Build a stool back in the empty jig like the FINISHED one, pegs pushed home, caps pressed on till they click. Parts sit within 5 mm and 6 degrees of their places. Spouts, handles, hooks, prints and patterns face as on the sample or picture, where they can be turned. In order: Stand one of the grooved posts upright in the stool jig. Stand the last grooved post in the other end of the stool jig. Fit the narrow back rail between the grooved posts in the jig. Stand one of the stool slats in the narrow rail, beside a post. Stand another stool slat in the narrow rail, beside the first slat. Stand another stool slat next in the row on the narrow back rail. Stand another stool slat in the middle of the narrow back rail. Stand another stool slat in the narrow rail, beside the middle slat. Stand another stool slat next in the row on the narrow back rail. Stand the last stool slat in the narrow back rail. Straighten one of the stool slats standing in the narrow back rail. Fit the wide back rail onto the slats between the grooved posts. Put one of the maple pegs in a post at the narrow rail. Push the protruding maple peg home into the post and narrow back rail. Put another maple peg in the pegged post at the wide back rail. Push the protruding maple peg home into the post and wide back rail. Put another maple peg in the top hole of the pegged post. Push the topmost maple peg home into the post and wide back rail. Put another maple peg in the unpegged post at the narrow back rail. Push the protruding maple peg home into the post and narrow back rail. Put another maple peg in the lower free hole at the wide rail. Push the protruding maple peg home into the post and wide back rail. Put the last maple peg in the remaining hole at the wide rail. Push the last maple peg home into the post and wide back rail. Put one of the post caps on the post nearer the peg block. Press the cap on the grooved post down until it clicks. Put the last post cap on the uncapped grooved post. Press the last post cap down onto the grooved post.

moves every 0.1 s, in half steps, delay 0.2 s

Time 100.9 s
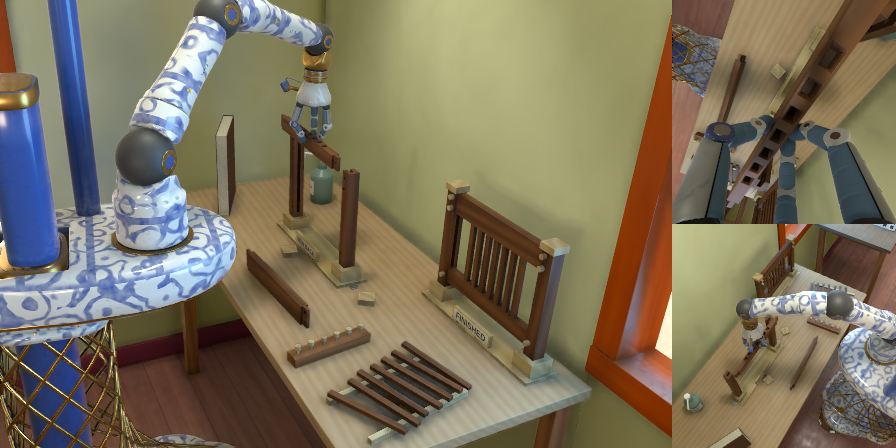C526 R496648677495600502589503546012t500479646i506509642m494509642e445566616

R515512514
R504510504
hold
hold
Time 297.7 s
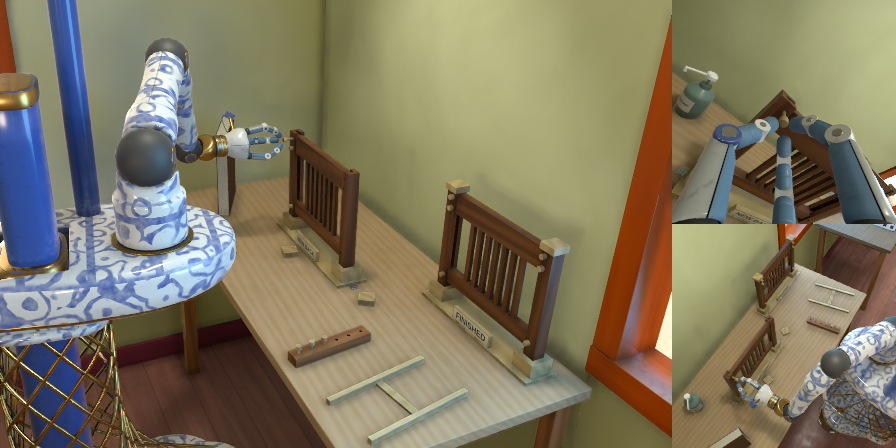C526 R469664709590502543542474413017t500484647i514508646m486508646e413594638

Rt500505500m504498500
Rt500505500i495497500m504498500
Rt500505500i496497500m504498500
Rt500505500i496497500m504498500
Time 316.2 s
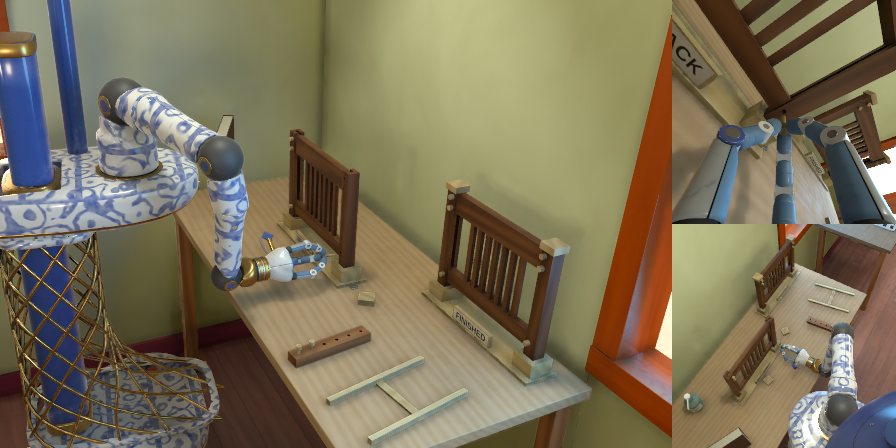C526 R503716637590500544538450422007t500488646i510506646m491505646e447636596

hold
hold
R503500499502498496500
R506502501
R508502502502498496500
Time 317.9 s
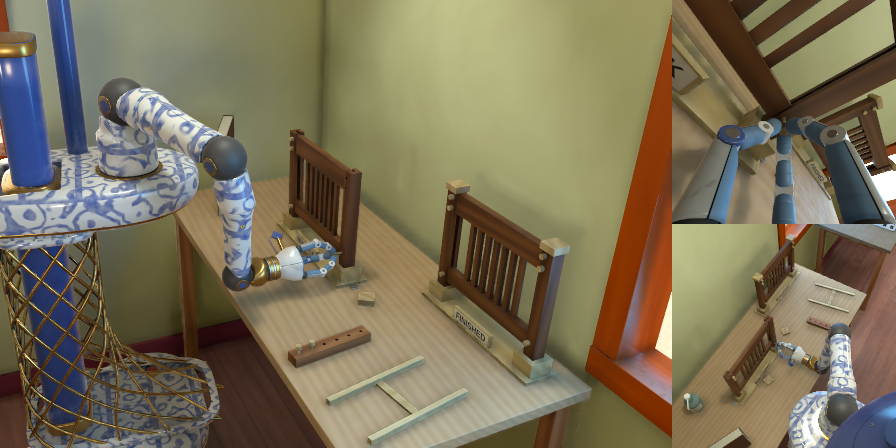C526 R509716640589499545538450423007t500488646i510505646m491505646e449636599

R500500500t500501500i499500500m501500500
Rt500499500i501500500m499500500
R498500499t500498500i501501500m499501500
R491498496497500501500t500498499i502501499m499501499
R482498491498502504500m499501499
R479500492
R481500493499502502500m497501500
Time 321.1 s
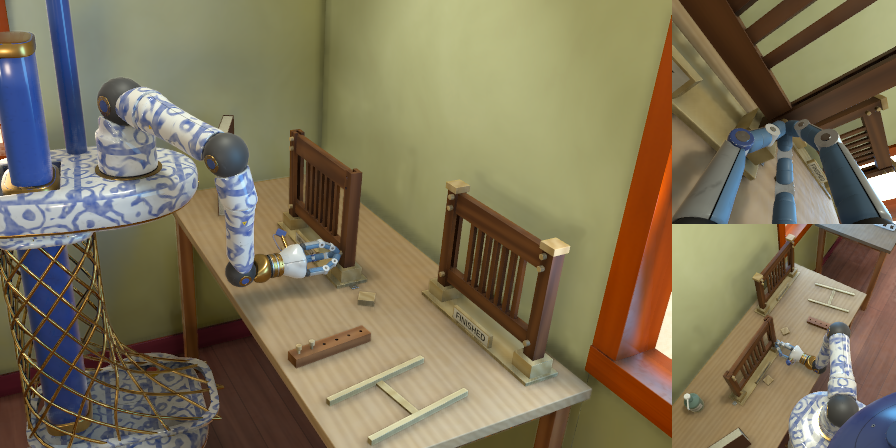C526 R511716641590502544538449423000t500495646i506505647m494505647e450635600

hold
R511498505
R496498498
R479498489498504504500
R462496483496508509500t500534472m540476455
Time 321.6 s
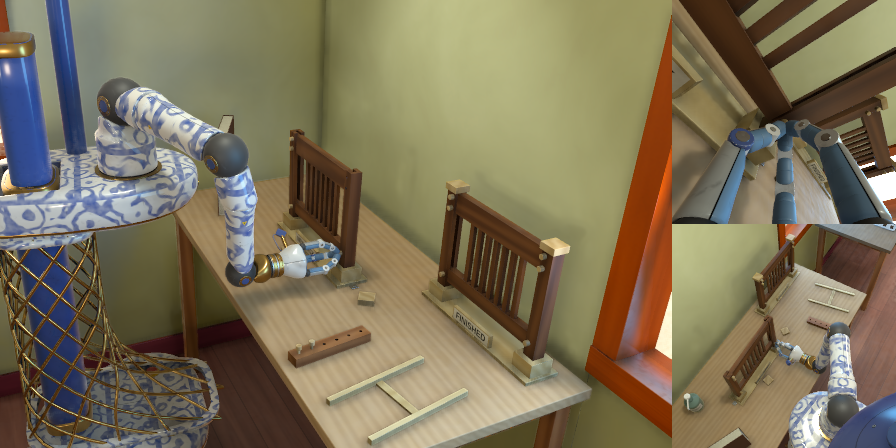C526 R511716641590501544538449423000t500495646i506505647m494505647e450635600

R461494485492514516500t500523482i470481470m530481470
R472496493489520521500t500503495i491493491m509494491
R482498500488524525500t500487500i509504499m491504499e508456506
R487496500488524525500t500486501i511506500m489506500e513454513
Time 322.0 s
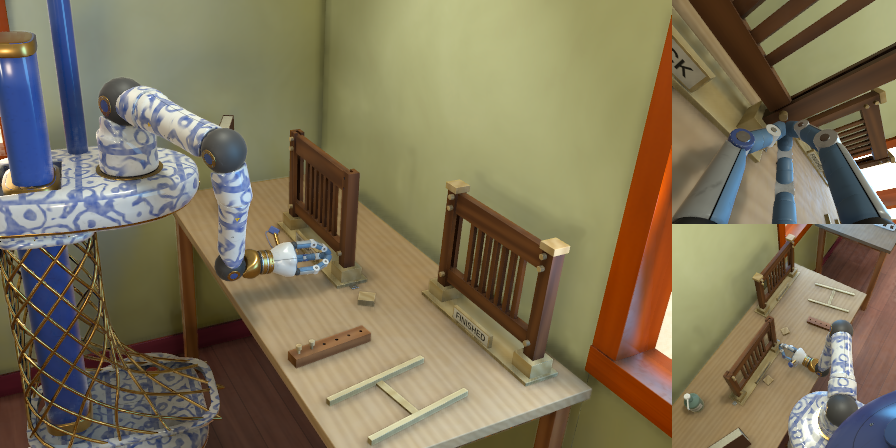C526 R505715638592509538537449422000t500496646i505504647m495504646e449630597

R488496501488524525500t500489502m490506502
R489496499488524525500
R490498493488522528500
R491498482488518530500
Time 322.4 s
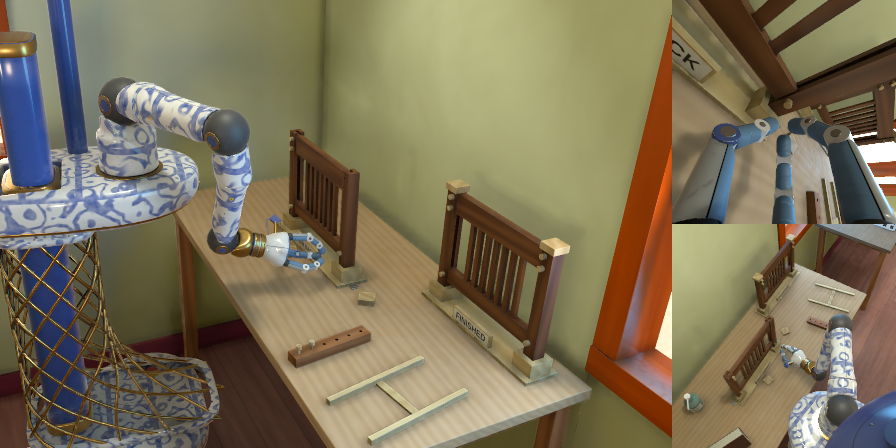C526 R501715637594529519532449420017t500483646i513508646m486508646e451620599

R491498469489516530500
R493498461490516533500
R495498448492514534500
R496498436493510537500
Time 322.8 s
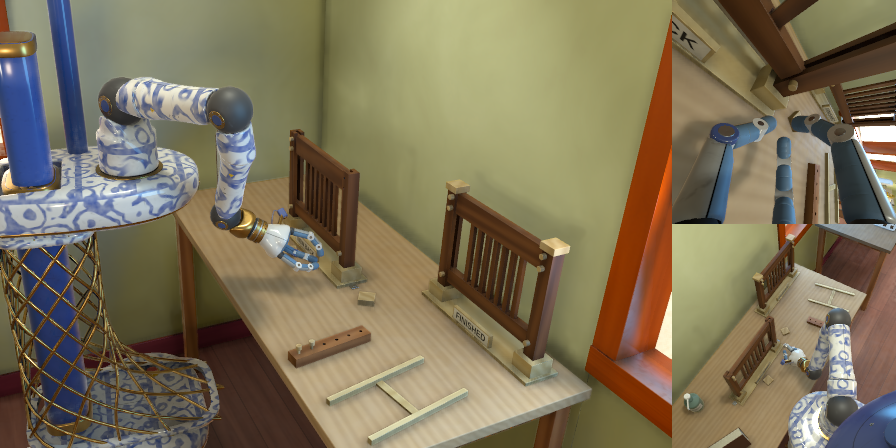C526 R499716633587550502532449420021t500481647i516510646m484509647e452609602

R496498422495508538500
R495500415496506538500
R499500408497504537500
R500500402499502538500
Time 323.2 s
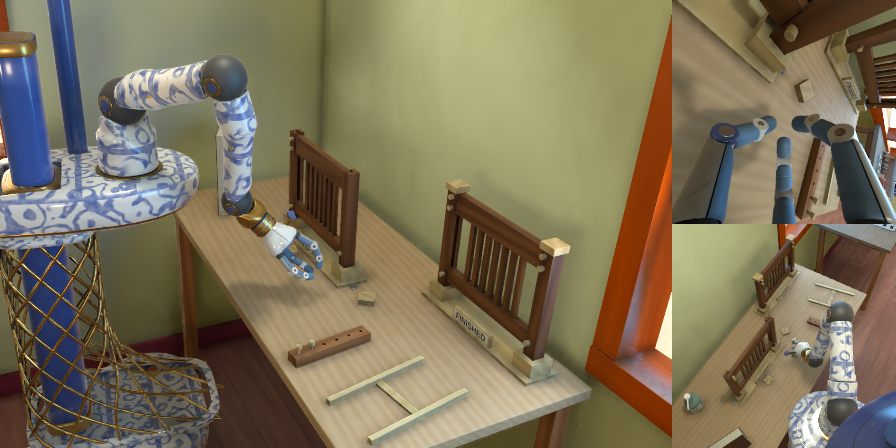C526 R497716619570571493538454420021t500481647i516510646m484509647e449593605

R500500397498502539500
R500500397498502539500
R502500396501502538500
R505498395503502539500
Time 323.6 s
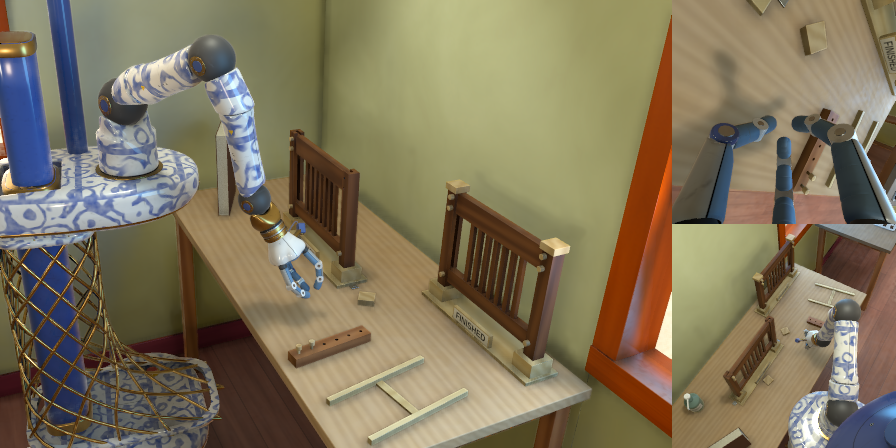C526 R496717598548587491548466419021t500481647i516510646m484509647e443584604

R510492395505502538500
R514490400506504537500
R516490410509504531500
R519492427509502527500
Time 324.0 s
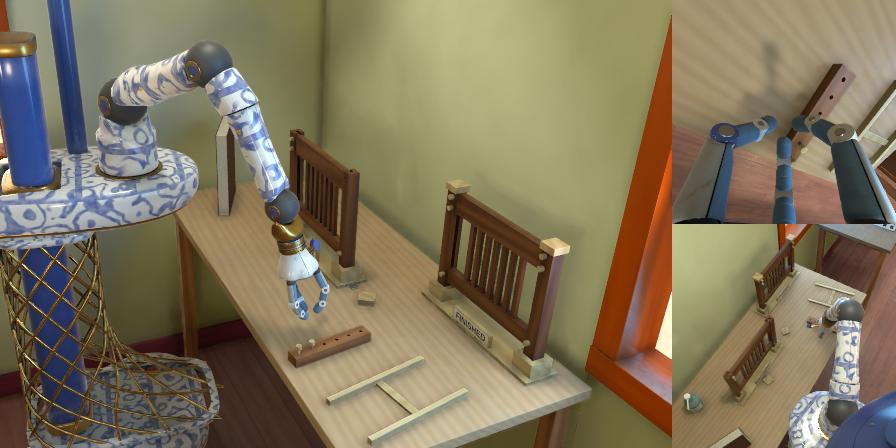C526 R497716575521597493554483418021t500481647i516510646m484509647e442588600

R512504454505502516500
R505514480501502507500
R502510492
hold
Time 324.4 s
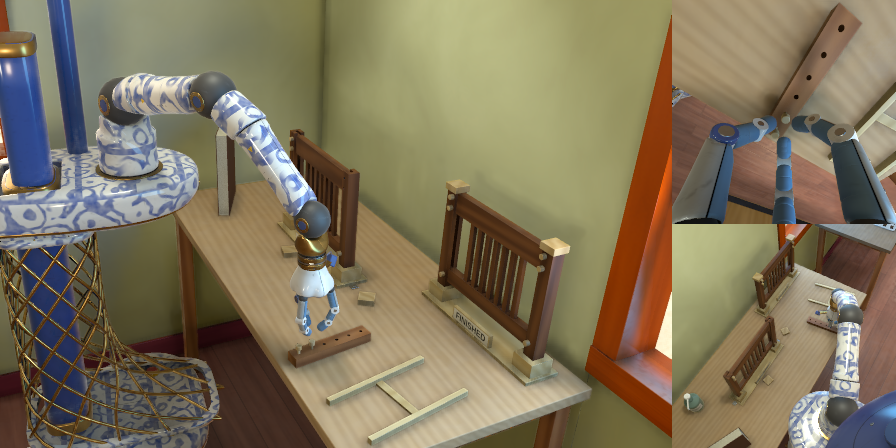C526 R499716559502600500554499416021t500481647i516510646m484509647e445602596

R503500499
hold
hold
hold
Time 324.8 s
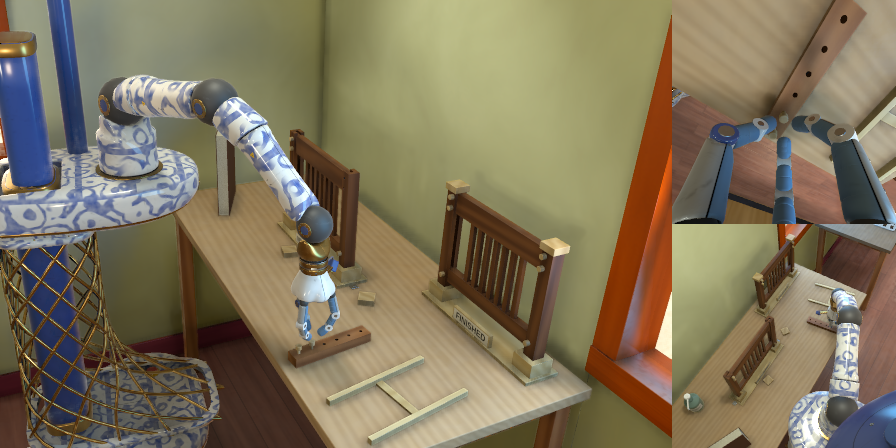C526 R499717558501600500554499416021t500481647i516510646m484509647e446605595

R499506502
R501516503
R502522501
R502524501
R499522502
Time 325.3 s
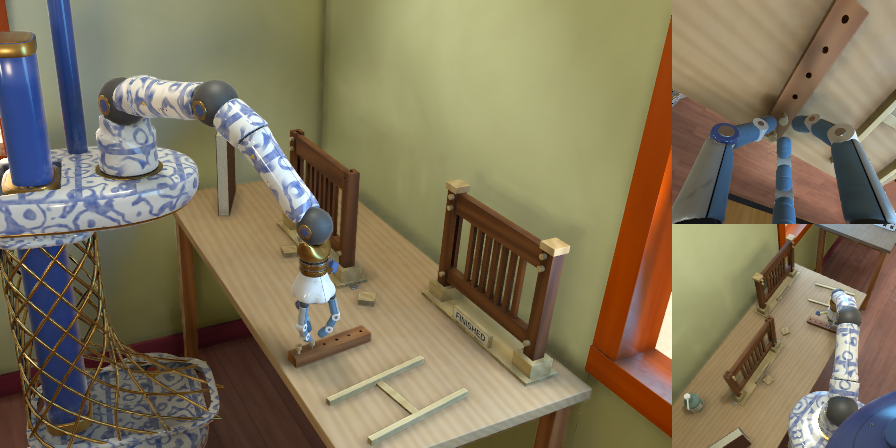C526 R499719558501600499554499416021t500481647i516510646m484509647e446606595

R499516502
R500508500
hold
hold
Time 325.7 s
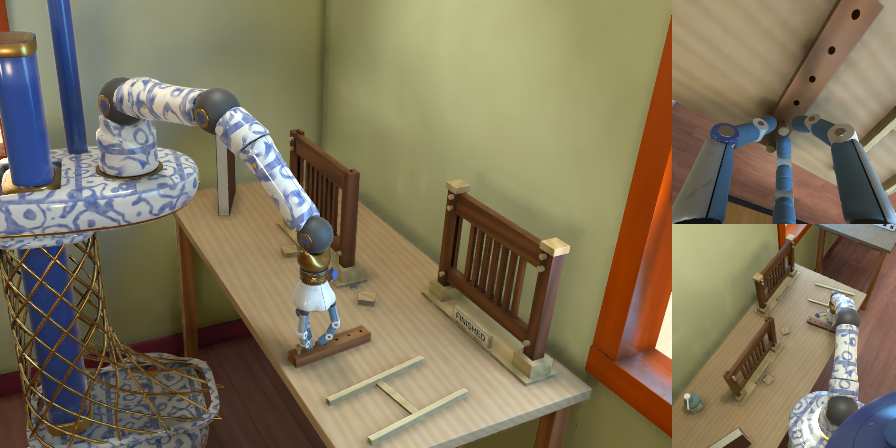C526 R500723559501600499554499416021t500481647i516510646m484509647e447610595

Rt500503500i498499500m503498500
Rt500505500i497498500m505497500
Rt500505500
Rt500505500i496498501m505497500
Rt500505500i496498500m505497500
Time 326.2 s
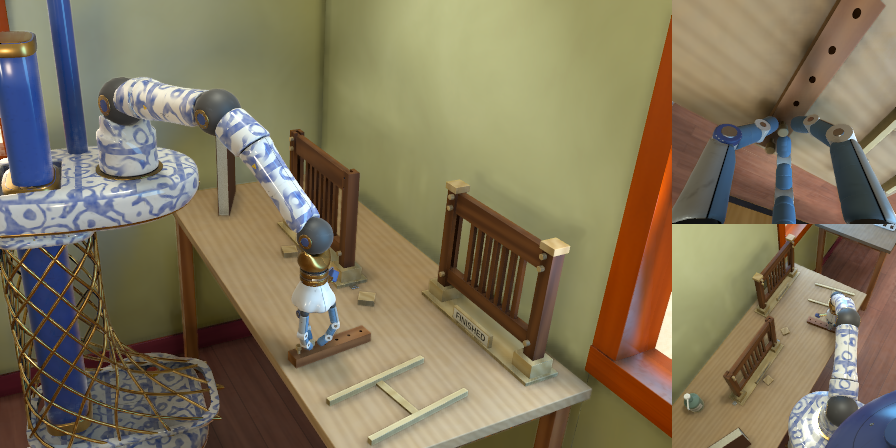C526 R500724559501600499554499416016t500485647i514509646m486508647e447610595

Rt500505500i496497500m505497500
Rt500501499i499499499m502499499
Rt500507496i491494495m510494494
Rt500513492i483490489m518490488
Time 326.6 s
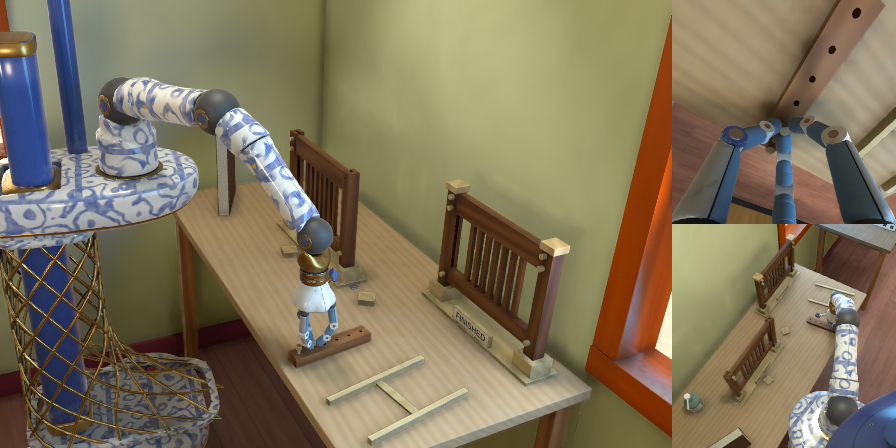C526 R500723559501600499554499416010t500488648i512507647m489506648e447610595

Rt500518490i478487485m523487484
Rt500515492i482490488m519489487
Rt500512494i485492491m515491490
hold
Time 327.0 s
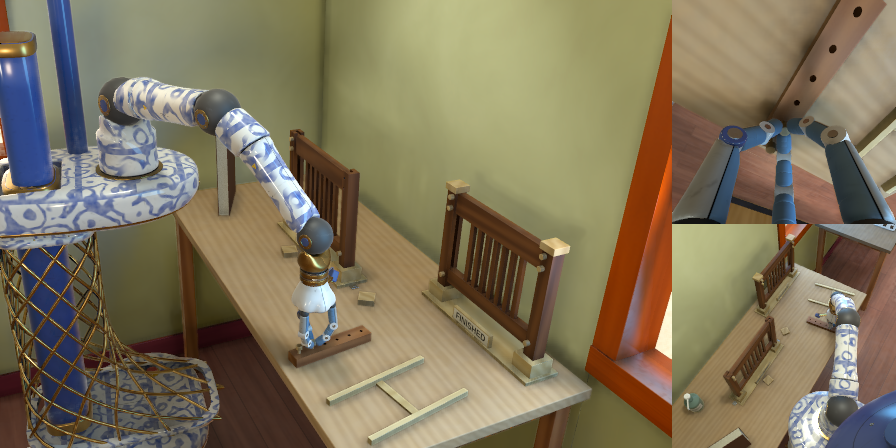C526 R500724559501600499554499416007t500489646i511506646m491505647e447610595

Rm516491490
Ri486491491
R500496500
R500484500
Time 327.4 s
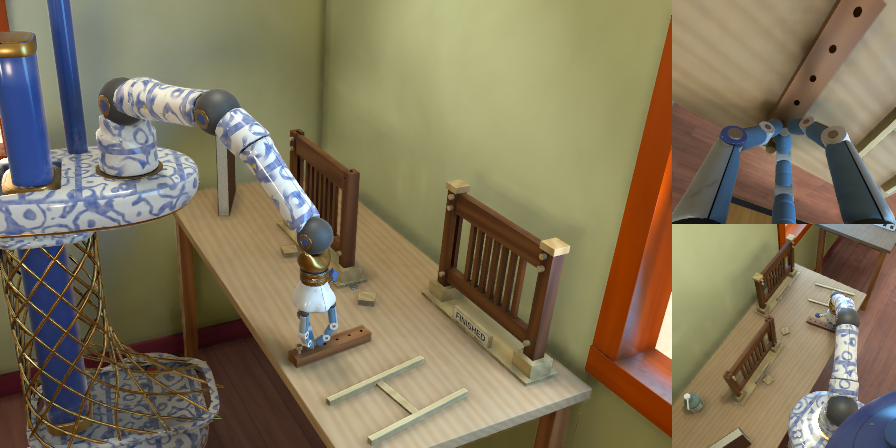C526 R500724559501600499554499416007t500489646i511507646m490505647e447610595

R499470502
R497462519497500496500
R497460541492500489500
R496468572485498481500
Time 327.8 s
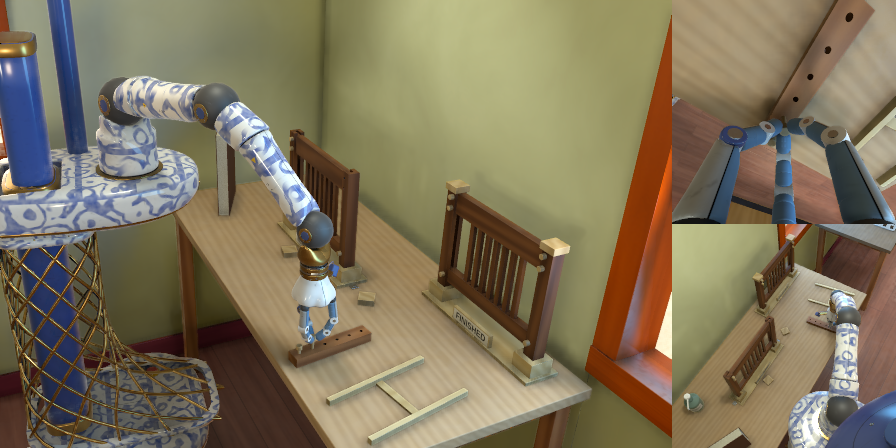C526 R500719559502600499554498416007t500489646i511507646m490505647e446607596

R492480597479498474500
R493482604482498469500
R492478601487498467500
R492474592491496464500
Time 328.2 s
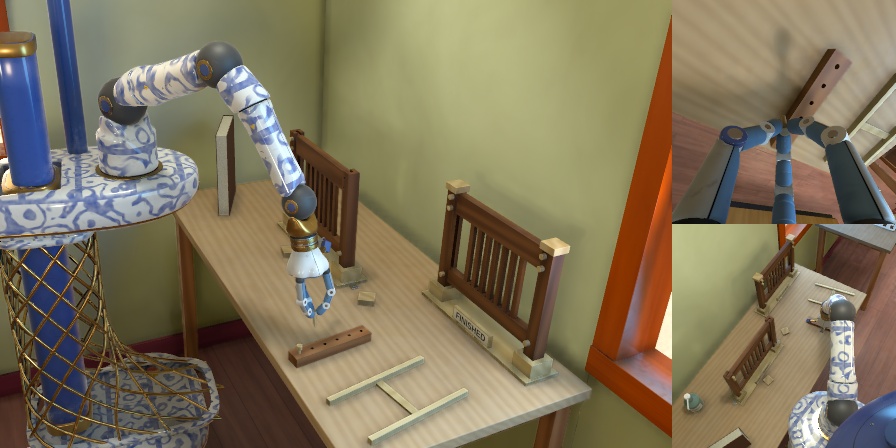C526 R499713576518597487553479418007t500489646i511507646m490505647e447588606

R496468585495494464500
R497464577500492464500i485490491m517491489
R498462571503490463500t500514492i483489489m520490487e483474503
R501458565505490462500t500516491i481488487m521489485
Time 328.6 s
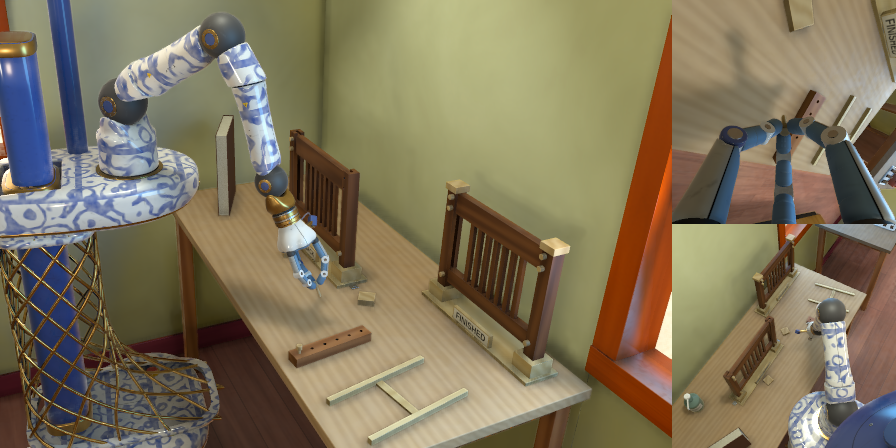C526 R499706595544588482548460421007t500489646i511507646m490505647e447576619

R503456562507490463500t500517490i480488486m522488484
R501458556509488464500
R502458555509486464500
R502458550511484465500
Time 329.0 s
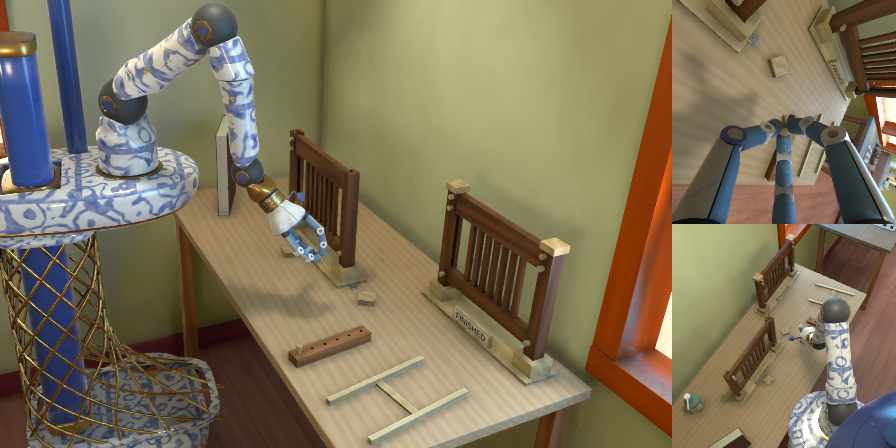C526 R500697610567573488541450423006t500490646i511506646m491505646e443571619

R501460547512484466500
R501462543514482467500
R501466538515480470500
R502468532515478470500
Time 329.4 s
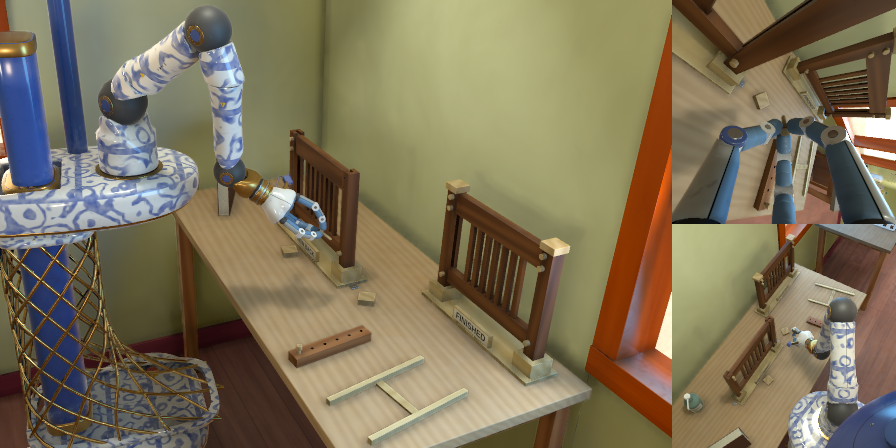C526 R500688620582557499537447424006t500490646i511506646m491505646e441572613

R502470528517478470500
R501474525519478471500
R501476521518478473500
R502476519516478472500
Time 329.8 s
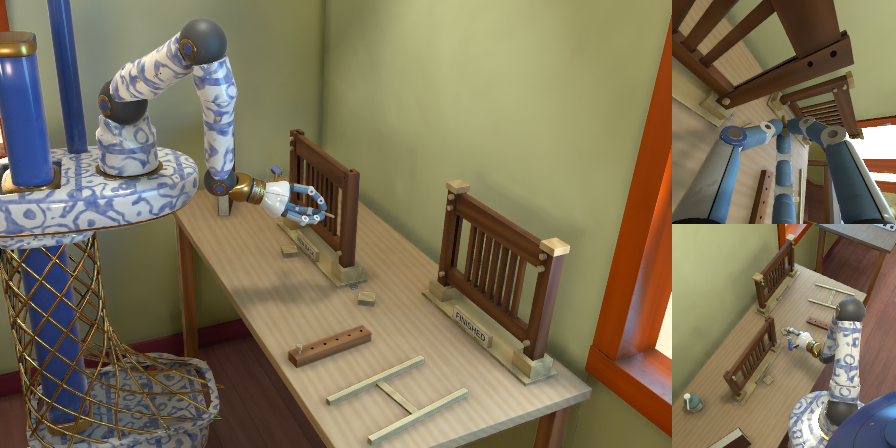C526 R501679629592534520536447423006t500490646i511506646m491505646e439577605

R504476520516478472500
R505478521515480474500
R506482519513486478500
R512488517510492485500
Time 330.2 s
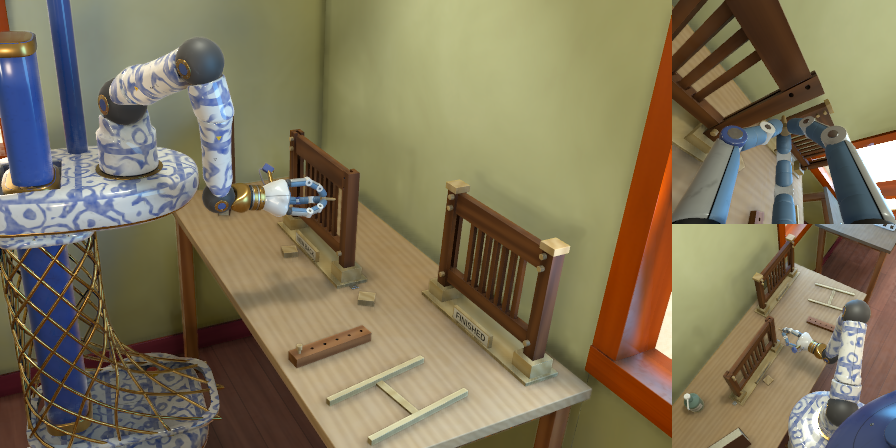C526 R501674633592514536538449423006t500490646i511506646m491505646e438585598

R516494512504494491500t500511494i486491492m516492490
R513498506
hold
hold
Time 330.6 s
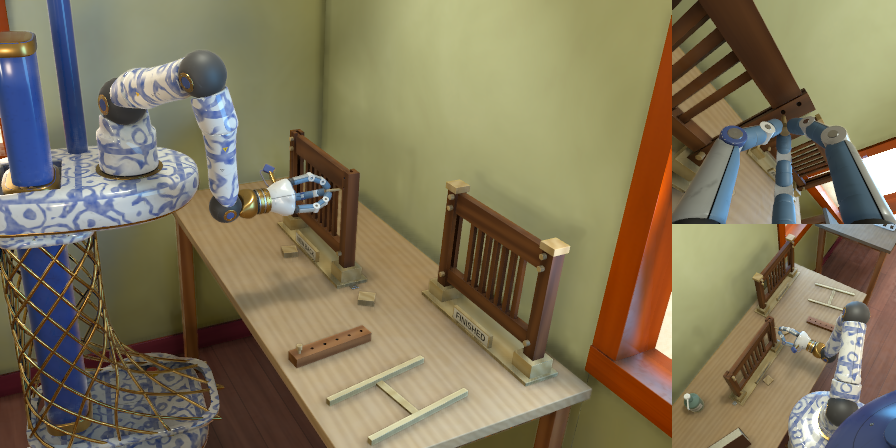C526 R504670637590500544538450422007t500489646i511506646m491505647e440590595

hold
hold
R502502501501502498500
R503502504503502495500
R504502504503502495500
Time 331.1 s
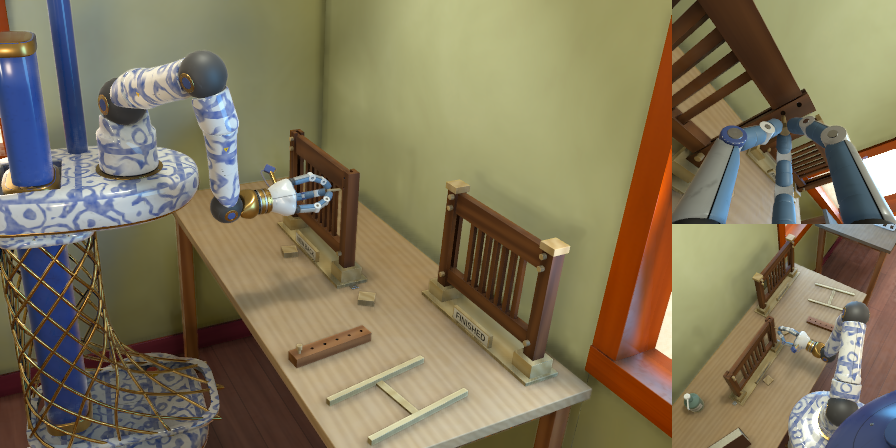C526 R504671638590500544538450422007t500489646i511506646m491505647e440591595

R505502503503502495500
R504502504503502495500
R503502504502502496500
R502502501
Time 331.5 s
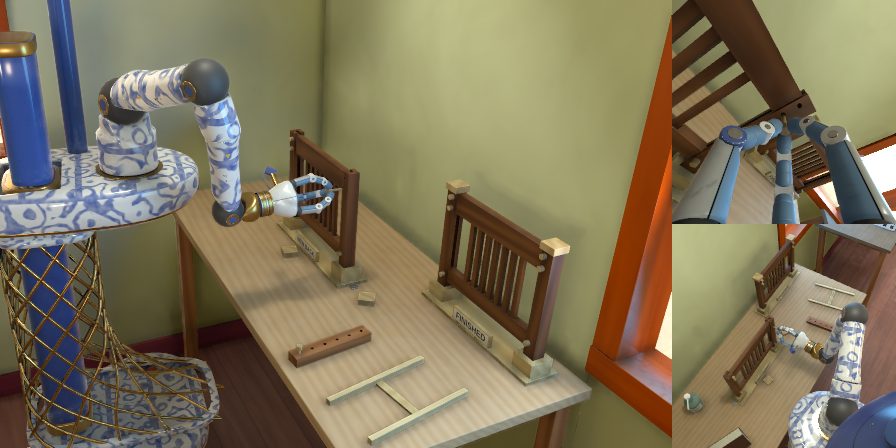C526 R505671638590495542535450421007t500489646i511506646m491505647e441594595

hold
hold
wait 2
R505498503
R509498504
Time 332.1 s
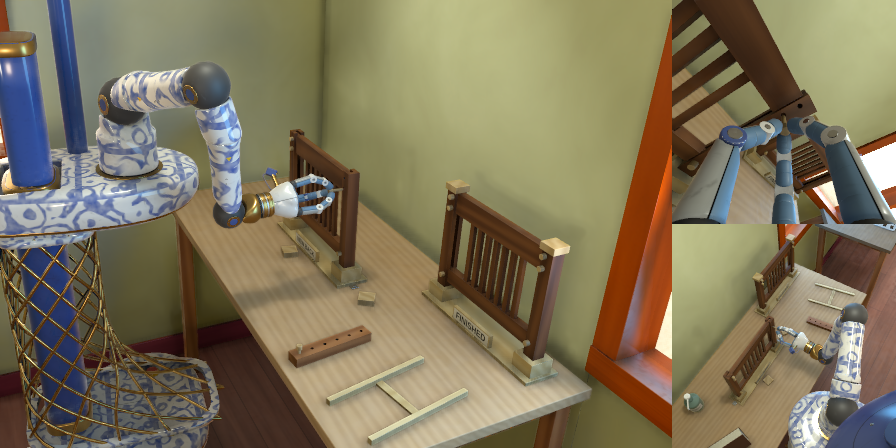C526 R506671639591494542533450420007t500489646i511506646m491505647e442596594

R513498506500498500500
R514498507499498502500
R514498507
R514498507498500504500
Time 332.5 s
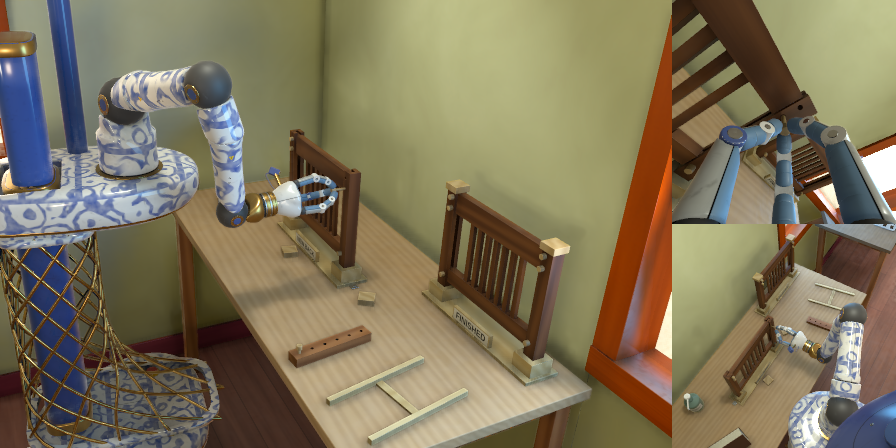C526 R508671639590494542534450421007t500489646i511506646m491505647e442596595

Rt500512494i484491490m517491489
Rt500514492i482490488m519490487
Rt500515492i480488487m521489486
Rt500516491i479488486m522488485
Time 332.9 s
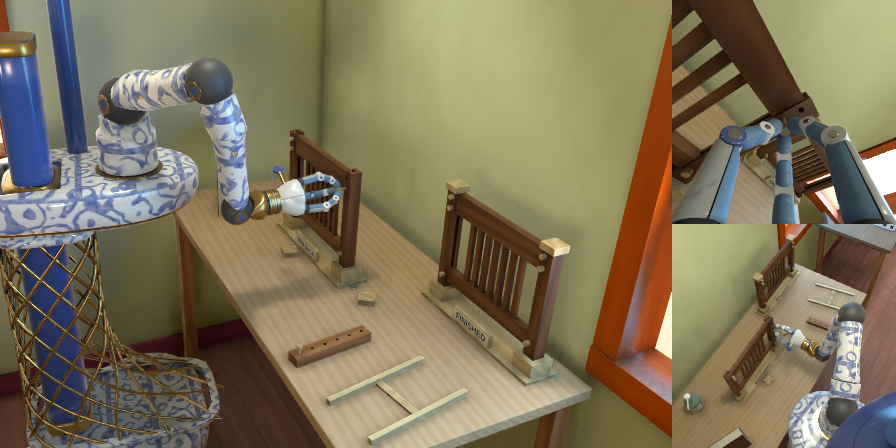C526 R510671640590496543535450421007t500489646i511506646m491505647e443594597

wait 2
Rt500508496i489494494m512494493
R500500500t500499500i500499500m501500500
Ri501500500m499501500
R498500499t500499500i501501500m499501500
R489498495499500502500t500498499i501501499m499501499
R480498490497500505500t500498499i502501499m498501499
